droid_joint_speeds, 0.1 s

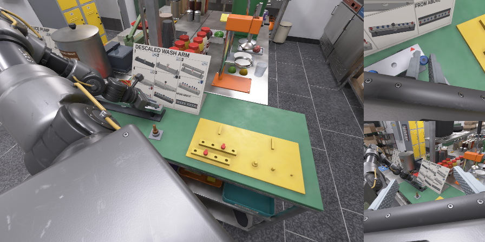R joints 111 38 -55 143 -40 -11 -47, 325 12 581, 20 97 -10, 97 -19 15, 110. L joints 34 108 -87 121 9 -7 -96, 366 573 113, 72 -9 -69, -12 -99 1, 17. Torso joints 819. Base. Head 50 49. Camera 100 60 632, 42 50 -75, 76 -64 0

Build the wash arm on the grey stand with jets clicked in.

[0.00, 0.00, 0.00, 0.00, 0.00, 0.00, 0.00, 0.00, 0.00, 0.07, -0.24, 0.16, 0.28, -0.67, 0.40, 1.00, 0.000, 0.000, 0.000, 0.00, 0.00, 0.00]
